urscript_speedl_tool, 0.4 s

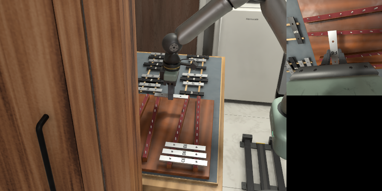R 91 750 1195, 0 100 0, -21 0 -98, 24. Base. Camera 1714, -2 53 85, 100 3 0

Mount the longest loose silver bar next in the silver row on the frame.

speedl(in_tool([0.087, 0.220, -0.001, 0.00, 0.00, 0.00]), a=5)
rq_move(207)
set_base([0.000, 0.000, 0.000])
